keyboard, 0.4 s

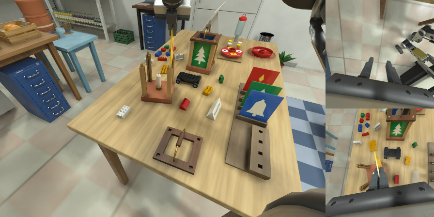R 38 182 591, 7 87 50, 99 1 -15, 2. L -443 261 108, 0 100 1, 86 0 -51, 36. Base. Head -20 45. Camera 1264, 0 71 71, 100 0 0

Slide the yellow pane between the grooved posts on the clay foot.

R> f15 s1 x2
